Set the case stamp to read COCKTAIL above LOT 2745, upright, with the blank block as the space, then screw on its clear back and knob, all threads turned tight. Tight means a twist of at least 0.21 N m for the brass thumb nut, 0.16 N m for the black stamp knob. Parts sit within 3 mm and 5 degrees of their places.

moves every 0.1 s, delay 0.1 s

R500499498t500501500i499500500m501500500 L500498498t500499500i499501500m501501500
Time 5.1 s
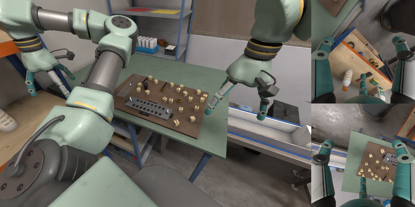C544 R556564317500600500421500562142t500418647i571541647m429541647e597516261 L404570345500600500579500438142t500582647i571459647m429459647e472526349 E538543

R505499495t500509500i492496500m508496500 L502496493497499501500t500491500i492505500m508505500
R512499490t500512500i490494500m510494500 L504492484492498503500t500488500i490506500m510506500
R525499482500499500500t500511500i491494500m509494500 L509485471484496506500t500489500i490505500m510505500
R537499475t500508499i491495499m509495499 L513477458477492509500t500492500i490505500m510505500
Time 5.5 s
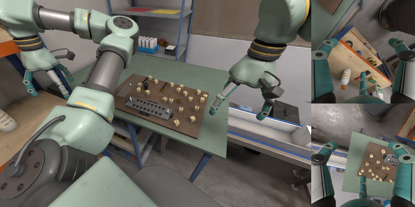C544 R560564314500600500421500562124t500430647i561535647m439535647e601516258 L406568340497600492580497440125t500570647i561465647m439465647e475527349 E538543

R547499469t500506500i491495500m509495500 L517469448470487513500t500494500i490505500m510505500
R552499465500499500500t500505500i491495500m509495500 L520463443465481516500t500495500i491506500m509506500
R555503463500498500500t500506500i490494500m510494500 L522459443463474520500t500495500i491506500m509506500
R555509462500498500500t500507500i490494500m510494500 L524457447463468524500t500493500i490506500m510506500
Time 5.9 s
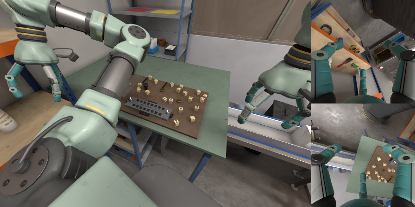C544 R579565303500600500420500560099t500439647i548528647m452528647e612517244 L412555319485584449593495464100t500562647i548472647m452472647e482535350 E538543

R556520462500498500500t500508500i490494500m510494500 L526457455466465528500t500492500i490506500m510506500e509546504
R556530462500498500500t500508500i490494500m510494500 L529458462469463531500t500491500i490506500m510506500
R555538463t500508500i490494500m510494500 L532460470473462534500t500492500i490506500m510506500
R552540464500498499500t500508500i490494500m510494500 L534462477475462536500t500492500i489506500m511506500
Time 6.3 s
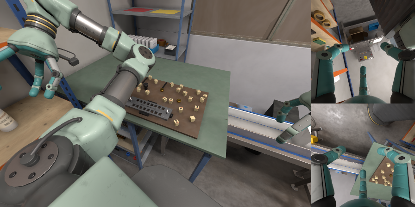C544 R598576290499600501419499558074t500449647i536521647m464521647e624524227 L423540306489555417597525504074t500551647i536479647m464479647e482550351 E538543

R544536470t500509500i489494500m511494500 L536466484478463539500t500492500i489506500m511506500e481544503
R534529476t500512500i489494500m511494500 L538469489480464541500t500489500i489506500m511506500e477539502
R521519484t500512500i495497500m505497500 L540473494483466542500t500488500i495503500m505503500e474534501
Rt500512500i495497500m505497500 L541477498485467543500t500487500i496503500m504503500e471533500
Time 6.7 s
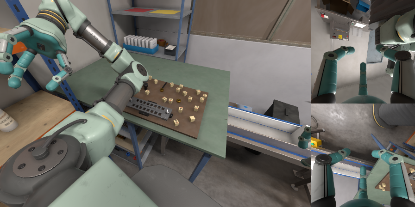C544 R609586283500600501418500557049t500463647i526515647m474515647e630531216 L437529302506533406565571529049t500538647i526485647m474485647e474565353 E538543

R503502497t500509500i499499500m501499500 L542481502486468545500t500487500e468526500
Rt500503499i493496498m507496498 L543485504487469546500t500497499i494504498m506504498
Rt500504500i499499500m501499500 L545490506489469547500t500496500i499500500m501500500
Rt500503499i497498499m503498499 L547493507490470547500e460512498
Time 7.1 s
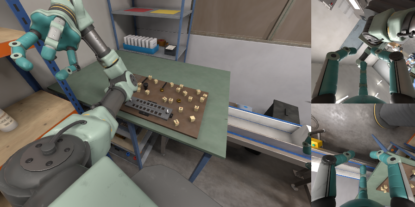C544 R610586282500600500418500557039t500469646i522513646m478513646e631532215 L451524304523527406513594531038t500531647i522488646m478488646e462572352 E538543

Rt500504499i497498499m503498499 L548498508491470547500t500497500e454506497
Rt500501500i499500500m501500500 L548502509493470547500e438497495
Rt500501501i502502501m498502501 L549508511495469548500e430487493
Ri503502501m497502501 L549512512497469548500e433475492
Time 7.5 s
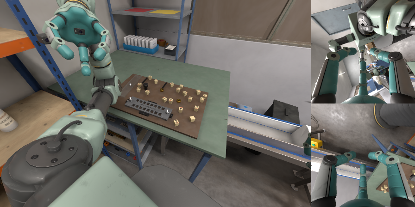C544 R610586282500600500418500557036t500472647i522513646m478513646e631532215 L470526308538539416444582513039t500528647i523486647m476486647e442572351 E538543

L551518514499468547500
L554523515504468546500
L557529518510469543500
L558535520517472540500
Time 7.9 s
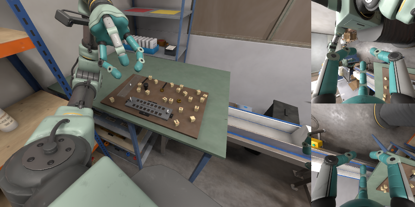C544 R610586283500600500418500557038t500472647i523514647m477514647e631532215 L487534314538561430411545491039t500528647i524486647m476486647e434561351 E538543

L557540523526482532500
L554543525533496523500
L548544527537513514500
L541544530537528508500
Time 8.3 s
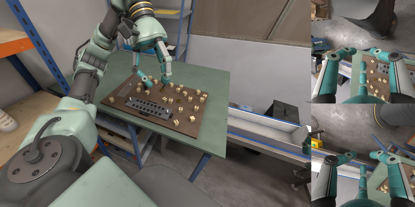C544 R610586282500600500418500557038t500473647i523514647m477514647e630532215 L505550324521589460402518491039t500528647i524486647m476486647e443546353 E538543

L534542530533541504500
L528538530528549502500
L524535528522554500500
L520533525516556499500
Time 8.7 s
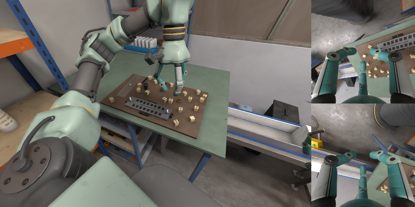C544 R610586282500600500418500557038t500473647i523514647m477514647e630532215 L515565336503599487412509546039t500528647i524486647m476486647e450537353 E538543

L518533523511557499500
L517533521508557499500
L516533519506556499500
L514532516504553498500
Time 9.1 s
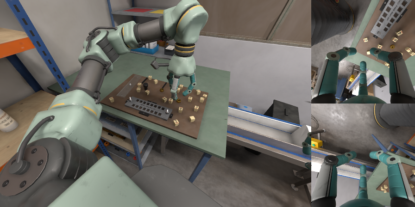C544 R610586282500600500418500557038t500473647i523514647m477514647e630532215 L522578345499600498468502595039t500528647i524486647m476486647e454536353 E538543

L512527513503545498500
L509521510502535499500
L505513506501523499500
L502506502
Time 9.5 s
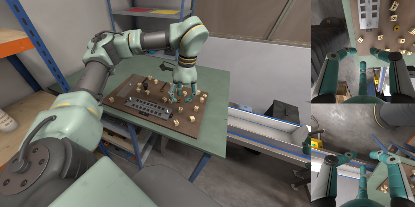C544 R610586282500600500418500557038t500473647i523514647m477514647e630532215 L525586348500600500507500600039t500528647i524486647m476486647e456538353 E538543

hold
hold
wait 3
R499498498 L499498498
hold
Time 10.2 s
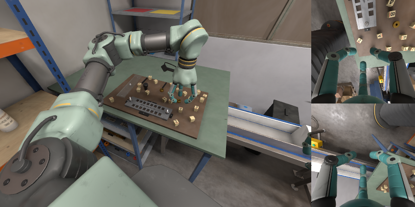C544 R610586282500600500418500557038t500473647i523514647m477514647e630532215 L525586348500600500509500600039t500528647i524486647m476486647e456539354 E538543

hold
R499498499 L499498499
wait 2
B501501500
B507507502
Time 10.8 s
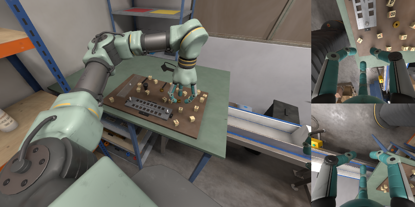C544 R610586282500600500418500557038t500473647i523514647m477514647e630532215 L525586348500600500509500600039t500528647i524486647m476486647e456539354 E538543

B517517505
B528527507
B536535509
B540539511
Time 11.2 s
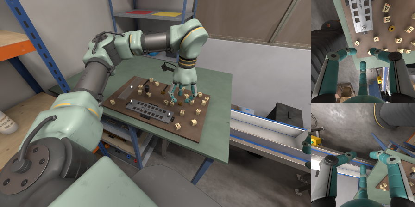C543 R610586284500600501418500557038t500472647i523514647m477514647e630532218 L525586350500600500509500600039t500528647i524486647m476486647e455539356 E538543

B540540511
R498497495500500500500 B537536510
B530529507
B519519505
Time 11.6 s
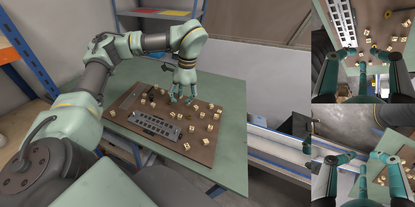C544 R609586281500600500418501557038t500473647i523514647m477514647e630531214 L525586347500600499509501600039t500528647i524486647m476486647e455538353 E538543

B508509502
hold
hold
hold
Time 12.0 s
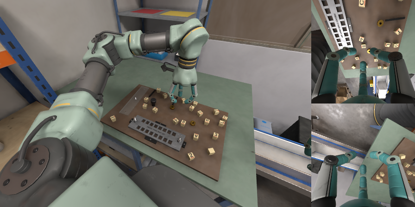C544 R609586281500600500418500557038t500473647i523514647m477514647e631532214 L525585348500600500509500600039t500528647i524486647m476486647e456538354 E538543

hold
hold
hold
hold
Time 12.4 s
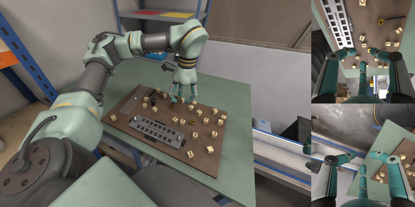C544 R609586282500600500418500557038t500473647i523514647m477514647e630532215 L525586348500600500509500600039t500528647i524486647m476486647e456539353 E538543

hold
hold
hold
hold
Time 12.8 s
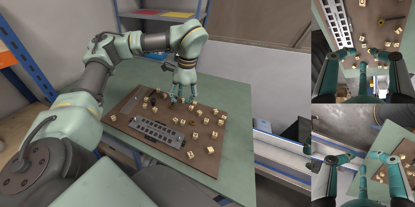C544 R609586282500600500418500557038t500473647i523514647m477514647e630532215 L525586348500600500509500600039t500528647i524486647m476486647e456538354 E538543

hold
L507506509500490500500
L517514521500477500500
L532527538500459500500
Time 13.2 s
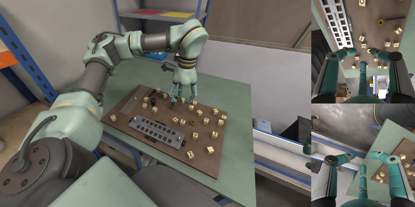C544 R609586282500600500418500557038t500473647i523514647m477514647e630532215 L527588351500600500498500600039t500528647i524486647m476486647e458540354 E538543

L543536551500446500500
L548540556500441500500
L547540555501442500500
L541535548501448500500
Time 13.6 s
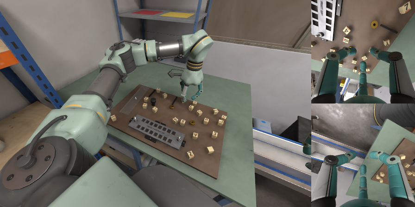C544 R609586282500600500418500557038t500473647i523514647m477514647e630532215 L541599367500600499445501583039t500528647i524486647m476486647e474549353 E538543

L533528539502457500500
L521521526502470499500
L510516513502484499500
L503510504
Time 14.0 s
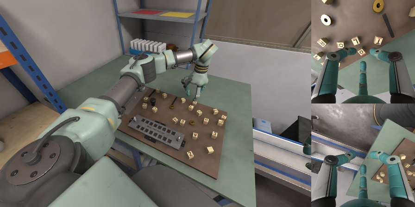C544 R609586282500600500418500557038t500473647i523514647m477514647e630531215 L552610380500600499412500547039t500528647i524486647m476486647e488554349 E538543

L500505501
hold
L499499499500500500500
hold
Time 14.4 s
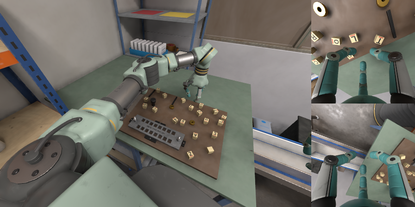C544 R609586282500600500418500557038t500473647i523514647m477514647e630531215 L552611381500600500411500546039t500528647i524486647m476486647e488556349 E538543

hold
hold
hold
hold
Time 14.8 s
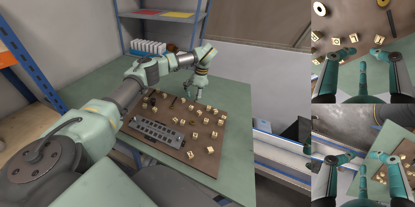C544 R609586282500600500418500557038t500473647i523514647m477514647e630532215 L552611381500600500411500546039t500528647i524486647m476486647e489555349 E538543

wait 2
L507494495
L516490489
L531490481500501500500
L540494476
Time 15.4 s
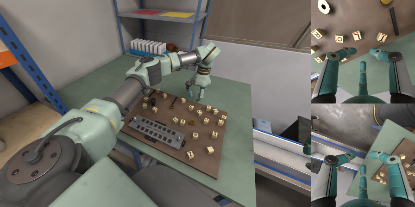C544 R609586282500600500418500557038t500473647i523514647m477514647e630532215 L559609377500600500411500546039t500528647i524486647m476486647e493554347 E538543

L540497477
L531499481
L517503488
L506507494
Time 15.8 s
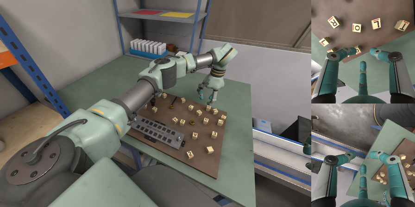C544 R609586282500600500418500557038t500473647i523514647m477514647e630532215 L569609372500600500412500547039t500528647i524486647m476486647e505553342 E538543

hold
L498503499
hold
hold
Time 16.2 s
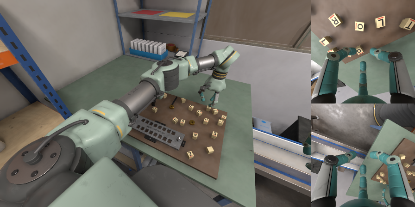C544 R609586282500600500418500557038t500473647i523514647m477514647e630531215 L570611371500600500412500547039t500528647i524486647m476486647e506554341 E538543

hold
hold
hold
L497499499
L496499499
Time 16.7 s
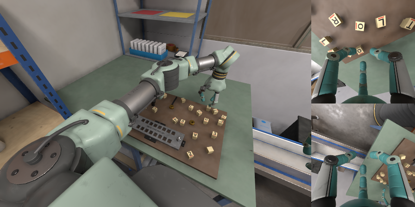C544 R609586282500600500418500557038t500473647i523514647m477514647e630532215 L570611371500600500412500547039t500528647i524486647m476486647e505554341 E538543

hold
hold
hold
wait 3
L501500498500501500500
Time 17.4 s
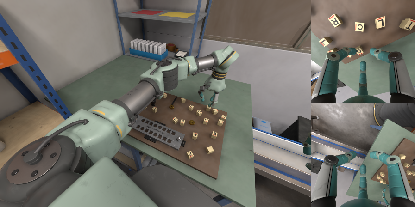C544 R609586282500600500418500557038t500473647i523514647m477514647e630532215 L569611371500600500412500547039t500528647i524486647m476486647e505555341 E538543

L503502496500502500500
L505503495
L505505495500502499500
L503508496
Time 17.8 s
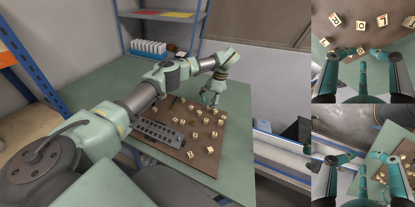C544 R609586282500600500418500557038t500473647i523514647m477514647e630532215 L572613370500600500413500549039t500528647i524486647m476486647e507555340 E538543

L501512497
L499515498
L498516499t500496500i496503500m504503500
L497514499t500495500i495503500m505503500
